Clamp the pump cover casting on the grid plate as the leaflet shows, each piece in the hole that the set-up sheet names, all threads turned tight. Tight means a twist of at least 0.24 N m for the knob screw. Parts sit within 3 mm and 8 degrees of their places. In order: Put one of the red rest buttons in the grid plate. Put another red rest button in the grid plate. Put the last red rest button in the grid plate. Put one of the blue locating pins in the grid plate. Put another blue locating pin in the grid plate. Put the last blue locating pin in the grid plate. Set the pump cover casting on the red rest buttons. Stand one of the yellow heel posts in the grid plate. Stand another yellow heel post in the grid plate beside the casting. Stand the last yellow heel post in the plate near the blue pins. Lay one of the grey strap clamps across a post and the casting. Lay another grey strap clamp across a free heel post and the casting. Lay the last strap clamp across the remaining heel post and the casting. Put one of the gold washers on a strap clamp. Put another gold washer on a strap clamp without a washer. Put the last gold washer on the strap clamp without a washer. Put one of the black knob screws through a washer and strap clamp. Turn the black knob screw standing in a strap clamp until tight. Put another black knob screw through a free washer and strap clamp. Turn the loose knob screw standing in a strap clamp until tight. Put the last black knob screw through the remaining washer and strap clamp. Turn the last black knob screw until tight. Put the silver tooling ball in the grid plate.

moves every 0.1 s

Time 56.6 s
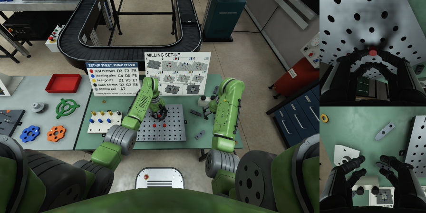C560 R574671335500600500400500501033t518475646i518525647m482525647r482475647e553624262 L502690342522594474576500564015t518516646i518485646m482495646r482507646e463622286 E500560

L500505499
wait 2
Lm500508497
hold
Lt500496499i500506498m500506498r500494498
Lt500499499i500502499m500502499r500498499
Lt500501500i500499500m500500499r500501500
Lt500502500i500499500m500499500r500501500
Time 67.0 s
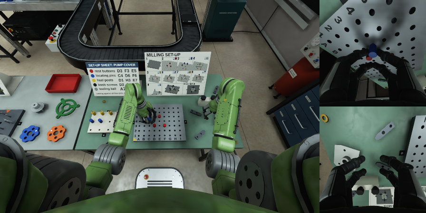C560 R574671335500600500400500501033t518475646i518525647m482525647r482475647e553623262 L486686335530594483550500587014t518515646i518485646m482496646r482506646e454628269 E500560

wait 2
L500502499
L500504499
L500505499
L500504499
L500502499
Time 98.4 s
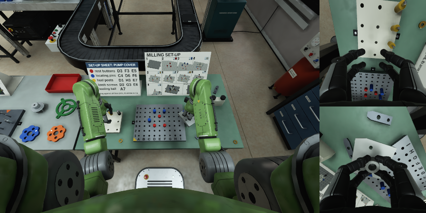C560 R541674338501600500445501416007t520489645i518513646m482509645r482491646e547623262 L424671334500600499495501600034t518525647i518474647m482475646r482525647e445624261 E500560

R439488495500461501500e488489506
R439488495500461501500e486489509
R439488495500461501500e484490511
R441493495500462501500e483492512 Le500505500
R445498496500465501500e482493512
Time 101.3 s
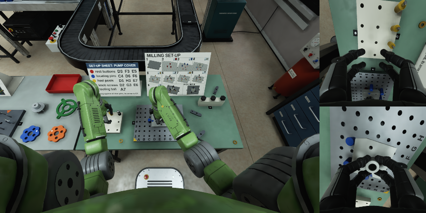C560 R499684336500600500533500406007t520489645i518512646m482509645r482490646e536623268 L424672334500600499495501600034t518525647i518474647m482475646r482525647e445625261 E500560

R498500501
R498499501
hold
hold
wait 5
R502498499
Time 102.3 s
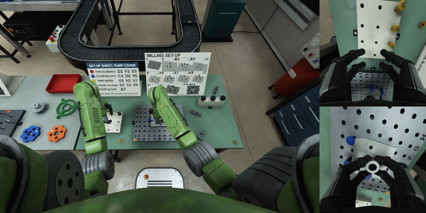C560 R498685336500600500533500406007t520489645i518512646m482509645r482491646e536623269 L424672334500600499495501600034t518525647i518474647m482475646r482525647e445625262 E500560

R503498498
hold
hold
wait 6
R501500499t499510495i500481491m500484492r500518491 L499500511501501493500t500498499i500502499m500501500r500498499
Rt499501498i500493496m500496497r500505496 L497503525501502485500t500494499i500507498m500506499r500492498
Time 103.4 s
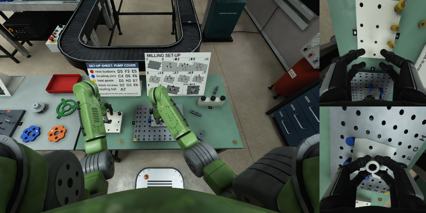C560 R499685336500600500533500406007t520489645i518512646m482509645r482491646e536623269 L424672334501600500495501600034t518525647i518474647m482475646r482525647e444625264 E500560

Rt499490501i500507500m500511501r500490500 L495512537501503478500t500499500i500501500m500501500r500498500
Rt499487501i500513500m500516501r500485500 L494522540502504476500t500496499i500506499m500506499r500494499
Rt499486502i500514501m500517502r500484501 L495527527502502483500t500502501i500498501m500498501r500503501
Rt499492501i500511501m500512501 L498528510r500503501
R501498497t499498500i500504500m500504500r500496500 L501523499502500499500m500497501
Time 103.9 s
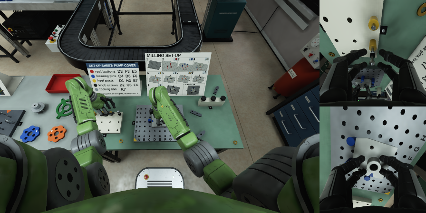C560 R499685336500600500533500406035t519474647i518525646m482525647r482475646e537623268 L423684350534594499500501600028t518522647i518478646m482478646r482521646e435625280 E500560

R502494497i500500501 L502516497
R502484498t500501500i500498500m500498500r500501500 L502507498
R502473499m500499500 L501502499
R505458500500501500500
R512448500500502500500
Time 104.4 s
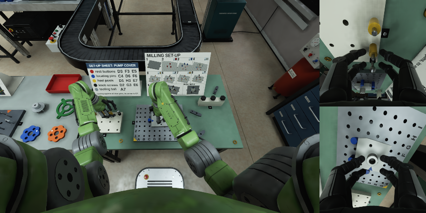C560 R499674336500600500532500405034t518475647i518525647m482525646r482474646e536620268 L423689351534594500500500600030t518523647i518477646m482477647r482523647e434626280 E500560

R531458499500505500500
R550477498499507500500
R562495497499508500500
R565505497499509499500
R565511498499509499500
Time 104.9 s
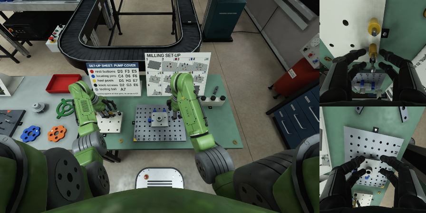C560 R524663336499600500520501402034t518475647i518525647m482525646r482474646e544616262 L423688351534594501500499600030t518523647i518477646m482477647r482523647e434626280 E500560

R565512499500509499500
R565512498500510499500e511501492
R564511498500510499500
R564511498500509499500
R562511497500508498500 L501500498
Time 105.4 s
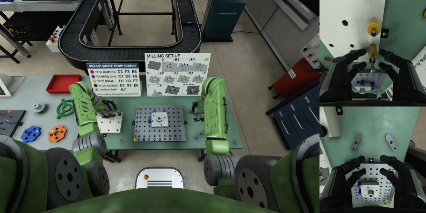C560 R558670335498600500504500400034t518475647i518525647m482525646r482474646e550618259 L423689351534594500500500600030t518523647i518477646m482477647r482523647e434626280 E500560

R551509497500507498500
R537507498500505499500
R520503499500503499500
R507501499
hold
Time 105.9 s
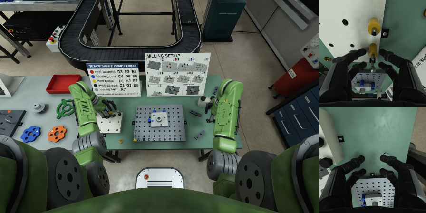C560 R574673334499600500496500400034t518475647i518525647m482525646r482474646e553619260 L422689350534594500500500600030t518523647i518477646m482477647r482523647e434626280 E500560

hold
hold
hold
L501499499
L502499499
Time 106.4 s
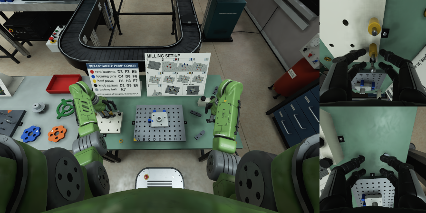C560 R574673334500600500496500400034t518475647i518525647m482525646r482474646e553619260 L423689350534594500500500600030t518523647i518477646m482477647r482523647e434626280 E500560

hold
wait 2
Lt500494500i500504500m500505500r500495500
hold
Lt500494500i500504500m500505500r500494500
Lt500494500i500504500m500505500r500494500
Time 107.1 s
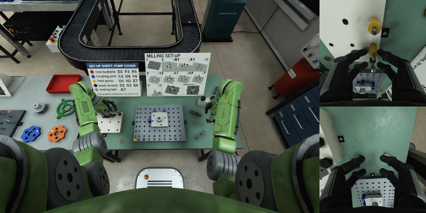C560 R574673334500600500496500400034t518475647i518525647m482525646r482474646e553619260 L423689350534594500500500600021t518517647i518480646m482481647r482519647e434627280 E500560

Lt500494500i500504501m500505500r500494500
Lt500499500i500504501m500505500r500494500
Lt500501499i500499500m500505500r500494500
Li500500499m500505500r500494500
Lm500505500r500494500
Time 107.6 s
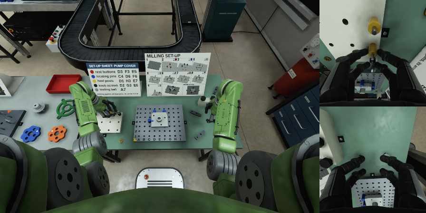C560 R574673334500600500496500400034t518475647i518525647m482525646r482474646e553619260 L423689350534594500500500600019t518517647i518482647m482488647r482510647e434627280 E500560

Lm500505500r500494500
Lm500505500
Lm500506500
Lt500495498i500507498m500507497r500493496
Lt500490496i500515495m500513493r500485492
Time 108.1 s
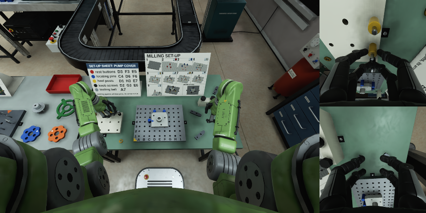C560 R574673334500600500496500400034t518475647i518525647m482525646r482474646e553619260 L423689350534594500500500600019t518517647i518482647m482493648r482506648e434627280 E500560

Lt500486494i500520492m500519489r500479488
Lm500518490r500481489
L500492499r500481489
L500480499t500487495r500481490
L505466497500501500500
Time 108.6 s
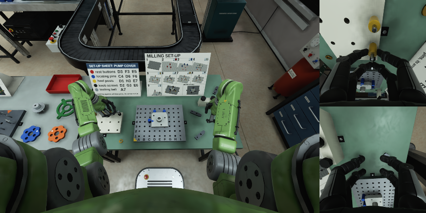C560 R574673334500600500496500400034t518475647i518525647m482525646r482474646e553619260 L423686350534594501500499600014t518514646i518484646m482494646r482504646e434626280 E500560

L513455492500503500500
L526457486500507500500
L541472478499512500500
L552487472499515499500
L555496470499516499500
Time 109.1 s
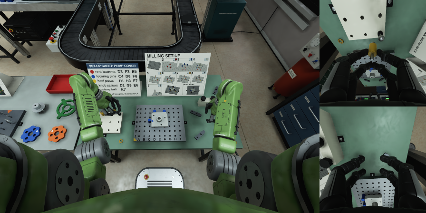C560 R574673334500600500496500400034t518475647i518525647m482525646r482474646e553619261 L439669342533594496515499599014t518514646i518484646m482494646r482504646e442622272 E500560

L555500470499516499500
L556501469499516499500
L555501469499515499500
L554501469499515499500
L555501469499516499500
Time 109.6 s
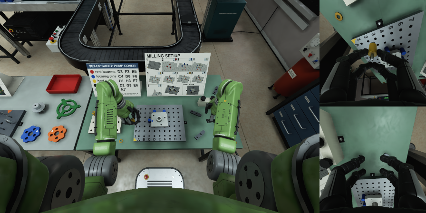C560 R574673335500600500496500400034t518475647i518525647m482525646r482474646e553619261 L468669326531594486542500591014t518514646i518484646m482494646r482504646e449624258 E500560

L555501469499516500500
L552507471499515500500
L548518473500513499500
L536525480500510498500
L519527489
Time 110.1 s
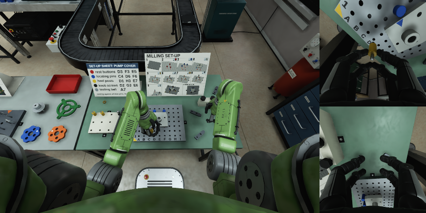C560 R574673335500600500496500400034t518475647i518525647m482525646r482474646e553619261 L493676312526594479563500578014t518514646i518484646m482494646r482504646e452629253 E500560

L506524495500502499500
L501518498
L499511499
hold
hold
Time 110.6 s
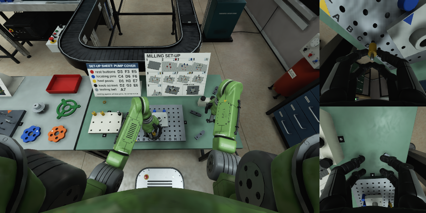C560 R574673335500600500496500400034t518475647i518525647m482525646r482474646e553619261 L494684311526594478564500577014t518514646i518484646m482494646r482504646e452632252 E500560

hold
hold
L500500499
L499500499
hold
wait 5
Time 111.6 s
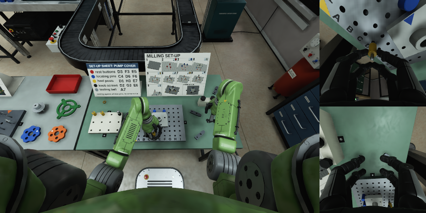C560 R574673335500600500496500400034t518475647i518525647m482525646r482474646e553619261 L494684311526594478564500577014t518514646i518484646m482494646r482504646e452632252 E500560

L500501499
L501502498
L501503498
L500503499
L499503499
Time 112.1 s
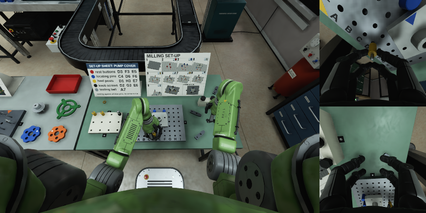C560 R574673335500600500496500400034t518475647i518525647m482525646r482474646e553619261 L494686311526594478564500577014t518514646i518484646m482494646r482504646e452632252 E500560

L499503499
hold
L500500499
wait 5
L499502499
L499505499
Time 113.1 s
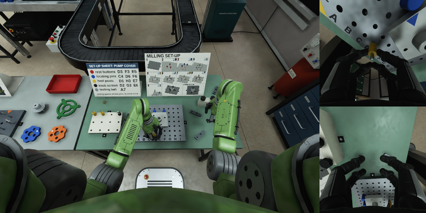C560 R574673335500600500496500400034t518475647i518525647m482525646r482474646e553619261 L494687311526594478564500577014t518514646i518484646m482494646r482504646e452633252 E500560

L500506499
L500505499
hold
hold
hold
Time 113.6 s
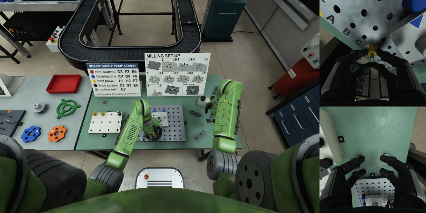C560 R574673335500600500496500400034t518475647i518525647m482525646r482474646e553619261 L494689310526594478564500577014t518514646i518484646m482494646r482504646e452633252 E500560

L499500499500499500500t500494498i500510497m500509496r500490496
Lt500499500i500501500m500501500r500499500
Lt500501500i500499500m500499500r500501500
L500500499t500501500i500498500m500499500r500501500
Lt500502499i500498499m500498499r500502499
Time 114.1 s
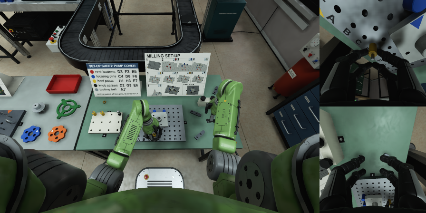C560 R574673335500600500496500400034t518475647i518525647m482525646r482474646e553619261 L494689311526594478564500577018t518517647i518482646m482492647r482506647e451633252 E500560

Lt500502499i500497499m500498499r500502499
Lt500509500i500492500m500487500r500513500
Lm500486501r500516501
L499498499t500505501i500496501
L499496499500501500500t500500501i500500501r500508500
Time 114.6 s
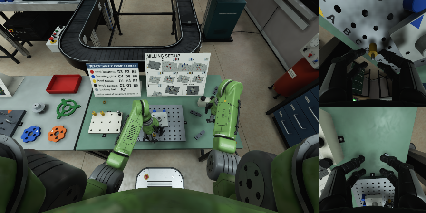C560 R574673335500600500496500400034t518475647i518525647m482525646r482474646e553619261 L494689310526594478564500577034t518525647i518475646m482478647r482521647e451633252 E500560

L500486499t500499500
L499474500t500499500
L491462503
L480457507
L464469514
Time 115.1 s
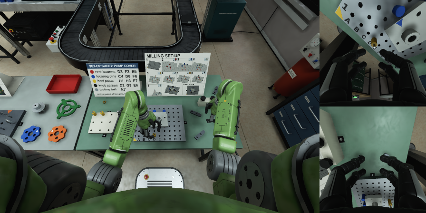C560 R574673335500600500496500400034t518475647i518525647m482525646r482474646e553619261 L489673313527594479564499577031t518524647i518476647m482477647r482523647e451628253 E500560

L451486520
L444497523
L442501524
L442503524
L441503524
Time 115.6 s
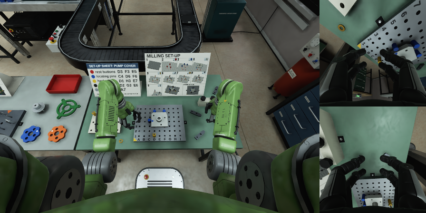C560 R574673335500600500496500400034t518475647i518525647m482525646r482474646e553619261 L463672325527594477564500577031t518524647i518476647m482477647r482523647e449620262 E500560

L441502523
L442502523
L442502523
L442502523
L442502523
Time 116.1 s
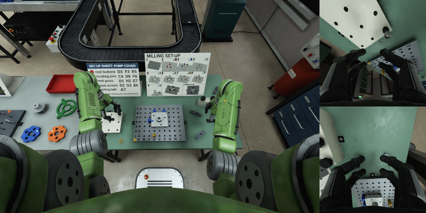C560 R574673335500600500496500400034t518475647i518525647m482525646r482474646e553619261 L430673339527593477564500577031t518524647i518476647m482477647r482523647e439614278 E500560

Re500501501 L442504523e471485534
L447512521
L456521517
L474528510
L490529503
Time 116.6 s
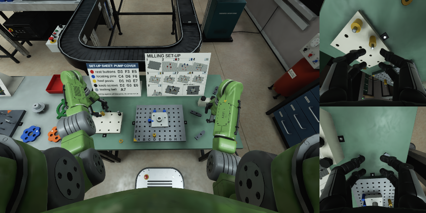C560 R574673334500600500496500400034t518475647i518525647m482525646r482474646e553619260 L409683348527593476564500576031t518524647i518476647m482477647r482523647e426611294 E500560

L499525499
L501517499
L501508499
hold
L500500499
hold
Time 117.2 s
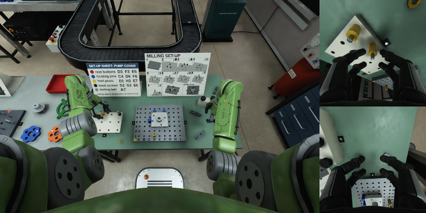C560 R574673334500600500496500400034t518475647i518525647m482525646r482474646e553619260 L408689348526594478564500577031t518524647i518476647m482477647r482523647e426614294 E500560

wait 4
L501499499
hold
L501499499
L501499498
hold
hold
Lt500495500i500506500m500506500r500495500
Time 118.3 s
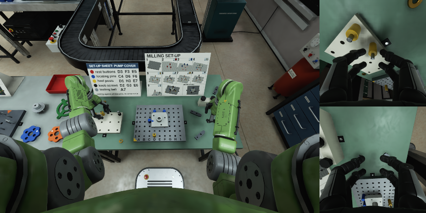C560 R574673334500600500496500400034t518475647i518525647m482525646r482474646e553619260 L409689348526594478564500577031t518524647i518476647m482477647r482523647e426614294 E500560

hold
Lt500494500i500506500m500506500r500495500
Lt500495500i500506500m500506500r500495500
Lt500495500i500506500m500506500r500495500
Lt500495500i500506500m500506500r500495500
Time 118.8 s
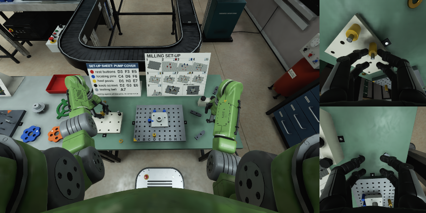C560 R574673334500600500496500400034t518475647i518525647m482525646r482474646e553619260 L409689348526594478564500577017t518516647i518483647m482485647r482516647e426614294 E500560

Lt500500499i500501499m500506499r500495500
Lt500500499m500506500r500495500
Lm500506500r500495500
Lm500505500r500495500
Lr500495500
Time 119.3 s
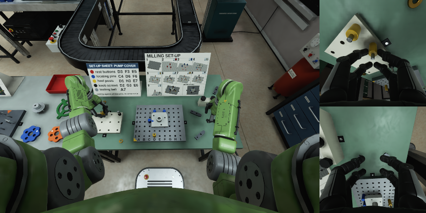C560 R574673334500600500496500400034t518475647i518525647m482525646r482474646e553619260 L409689348526594478564500577018t518517647i518483647m482494647r482509647e426614294 E500560

Lr500495500
Lt500496499i500506498m500506498r500495498
Lt500492497i500512495m500512494r500490494
Lt500493497i500510496m500510495r500492495
Lt500493498i500510497m500510495r500491496
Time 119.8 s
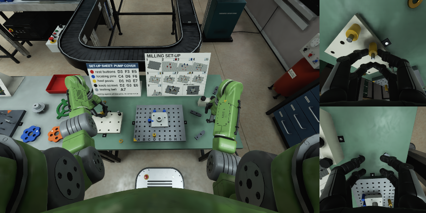C560 R574673334500600500496500400034t518475647i518525647m482525646r482474646e553619260 L409689348526594478564500577015t518515646i518485646m482496646r482507646e426614294 E500560

L501491499t500493498m500510496
L501479499i500510497
L509466498500502500500i500511496m500511495
L523457495500507500500t500492497i500513495m500512494r500489495
L540463492500512500500t500491496i500514494m500514493r500487493
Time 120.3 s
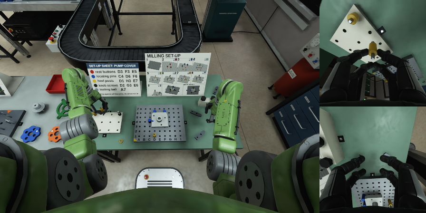C560 R574673334500600500496500400034t518475647i518525647m482525646r482474646e553619260 L415675347524594477569500572014t518515647i518485646m482496646r482507646e430610291 E500560

L555478489500516500500t500489495i500516493m500515492r500485492
L564491487499519500500t500488495i500518493m500517491r500483492
L566495487499520500500t500487495i500520492m500519490r500481491
L566496488499520499500t500487494m500519489
L565497487499520499500r500481490
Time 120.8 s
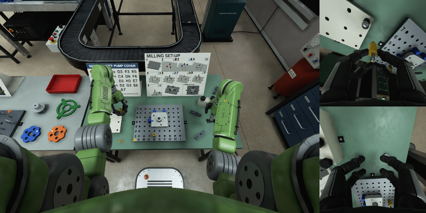C560 R574673334500600500496500400034t518475647i518525647m482525646r482474646e553619261 L447670340514594470590500545013t518515646i518485646m482496646r482507646e445609283 E500560

L565497487499520499500
L565496487499520499500
L565496487499520499500
L566496486500519499500
L566496486500519499500
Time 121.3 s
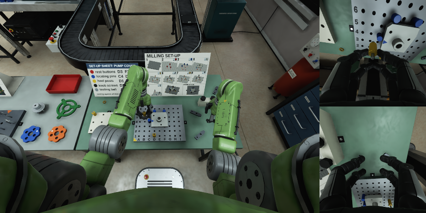C560 R574673334500600500496500400034t518475647i518525647m482525646r482474646e553619261 L481668333502594466600501510013t518514646i518485646m482496646r482507646e458608280 E500560

L565496486500520499500
L565496487500520499500
L565496487500519499500
L561505487500518499500
L555520488500517499500
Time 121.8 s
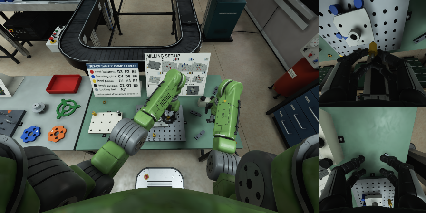C560 R574673334500600500496500400034t518475647i518525647m482525646r482474646e552619261 L514670327490594467597501474013t518514646i518485646m482496646r482507646e474606284 E500560

L540531491500512498500
L521533495501506498500
L507528498
L500519499
L499511498
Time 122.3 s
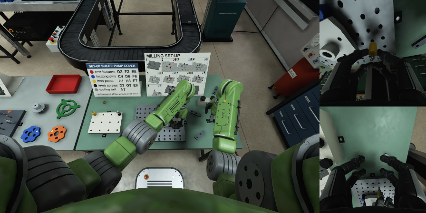C560 R574673334500600500496500400034t518475647i518525647m482525646r482474646e552619260 L522684325488594468594500466013t518514646i518485646m482496646r482507646e482612286 E500560

L499504499
hold
hold
hold
hold
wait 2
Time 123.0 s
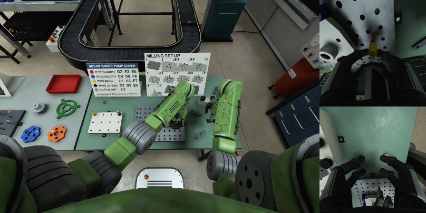C560 R574673334500600500496500400034t518475647i518525647m482525646r482474646e552619260 L522684325489594468594500466013t518514646i518485646m482496646r482507646e481613286 E500560

hold
L498499499
hold
L498499499
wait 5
L498501498
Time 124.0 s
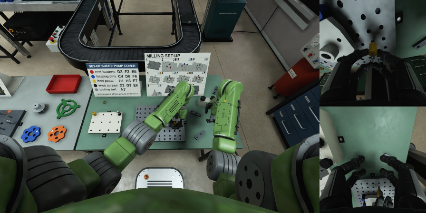C560 R574673334500600500496500400034t518475647i518525647m482525646r482474646e552619260 L522684325489594468594500466013t518514646i518485646m482496646r482507646e481613286 E500560

L497502498
L497503498
L499503499
L499503499
L499502499
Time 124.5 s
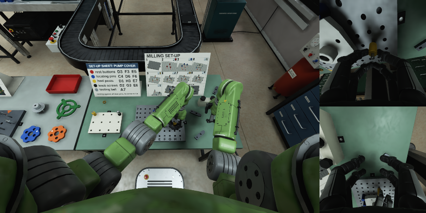C560 R574673334500600500496500400034t518475647i518525647m482525646r482474646e552619260 L521686325489594468594500466013t518514646i518485646m482496646r482507646e481614285 E500560

L499502499
hold
hold
hold
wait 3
L499501499
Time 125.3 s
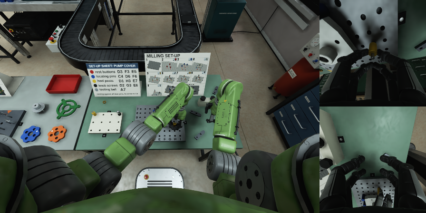C560 R574673334500600500496500400034t518475647i518525647m482525646r482474646e552619260 L521687325489594468594500466013t518514646i518485646m482496646r482507646e481615285 E500560

L499504499
L499505499
L499504499
L499502499
hold
